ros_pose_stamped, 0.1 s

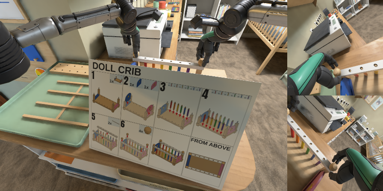R 691 -114 158, -2 -1 -100, 99 17 -2, 33, tips 15 22 125, 24 70 125, 6 71 125, -10 42 63, -21 39 57. L 724 173 162, 1 -1 -100, -98 -20 -1, 33, tips 16 -23 124, 24 -70 125, 6 -71 126, -10 -40 61, -22 -40 54. Base. Head 11 34. Camera 172 17 453, 68 16 -71, 19 -98 -4
right_pose: {position: {x: 0.6907, y: -0.1135, z: 0.1581}, orientation: {x: -0.645, y: -0.764, z: 0.010, w: 0.006}}
right_gripper: {position: 0.0333}
right_thumb: {thumb_x: 0.0152, thumb_y: 0.0222, thumb_z: 0.1245}
right_index: {index_x: 0.0239, index_y: 0.0701, index_z: 0.1254}
right_middle: {middle_x: 0.0064, middle_y: 0.0709, middle_z: 0.1254}
right_ring: {ring_x: -0.0097, ring_y: 0.0416, ring_z: 0.0633}
right_little: {little_x: -0.0211, little_y: 0.0387, little_z: 0.0571}
left_pose: {position: {x: 0.7240, y: 0.1731, z: 0.1616}, orientation: {x: -0.773, y: 0.634, z: -0.008, w: 0.001}}
left_gripper: {position: 0.0326}
left_thumb: {thumb_x: 0.0158, thumb_y: -0.0230, thumb_z: 0.1243}
left_index: {index_x: 0.0236, index_y: -0.0702, index_z: 0.1252}
left_middle: {middle_x: 0.0057, middle_y: -0.0709, middle_z: 0.1255}
left_ring: {ring_x: -0.0099, ring_y: -0.0403, ring_z: 0.0606}
left_little: {little_x: -0.0218, little_y: -0.0402, little_z: 0.0543}
base: {forward: 0.0000, left: 0.0000, turn_left: 0.000}
head: {pan: 0.199, tilt: 0.599}

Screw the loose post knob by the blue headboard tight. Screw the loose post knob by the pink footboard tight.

right_pose: {position: {x: 0.6914, y: -0.1137, z: 0.1582}, orientation: {x: -0.469, y: -0.883, z: 0.003, w: 0.009}}
right_gripper: {position: 0.0336}
right_thumb: {thumb_x: 0.0153, thumb_y: 0.0222, thumb_z: 0.1246}
right_index: {index_x: 0.0239, index_y: 0.0698, index_z: 0.1254}
right_middle: {middle_x: 0.0064, middle_y: 0.0710, middle_z: 0.1254}
right_ring: {ring_x: -0.0097, ring_y: 0.0414, ring_z: 0.0644}
right_little: {little_x: -0.0212, little_y: 0.0388, little_z: 0.0589}
left_pose: {position: {x: 0.7250, y: 0.1726, z: 0.1615}, orientation: {x: -0.890, y: 0.456, z: -0.005, w: 0.001}}
left_gripper: {position: 0.0329}
left_thumb: {thumb_x: 0.0158, thumb_y: -0.0232, thumb_z: 0.1243}
left_index: {index_x: 0.0237, index_y: -0.0697, index_z: 0.1253}
left_middle: {middle_x: 0.0067, middle_y: -0.0708, middle_z: 0.1255}
left_ring: {ring_x: -0.0099, ring_y: -0.0408, ring_z: 0.0640}
left_little: {little_x: -0.0217, little_y: -0.0396, little_z: 0.0575}
base: {forward: 0.0001, left: -0.0001, turn_left: 0.000}
